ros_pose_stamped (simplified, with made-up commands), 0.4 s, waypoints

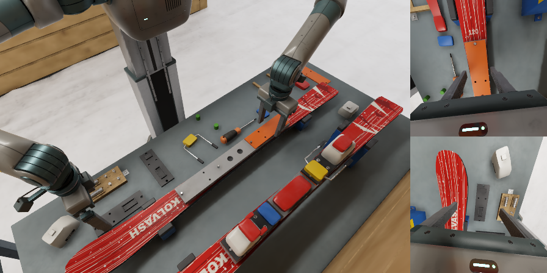R 446 -493 146, 0 0 -100, -100 4 0, 128. L 545 139 106, 0 0 -100, 100 2 0, 72. Base. Camera 833 -361 801, -48 33 -81, 62 78 -4
right_pose: {position: {x: 0.4464, y: -0.4932, z: 0.1460}, orientation: {x: -0.692, y: 0.722, z: -0.001, w: 0.002}}
right_gripper: {position: 0.1280}
left_pose: {position: {x: 0.5452, y: 0.1389, z: 0.1062}, orientation: {x: -0.702, y: -0.713, z: -0.001, w: 0.000}}
left_gripper: {position: 0.0718}
base: {forward: 0.0000, left: 0.0000, turn_left: 0.000}

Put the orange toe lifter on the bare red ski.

right_pose: {position: {x: 0.4460, y: -0.4923, z: 0.1465}, orientation: {x: -0.692, y: 0.722, z: -0.001, w: 0.002}}
left_pose: {position: {x: 0.5078, y: 0.2855, z: 0.1154}, orientation: {x: -0.523, y: -0.852, z: -0.002, w: 0.000}}
base: {forward: 0.0000, left: -0.0001, turn_left: 0.000}
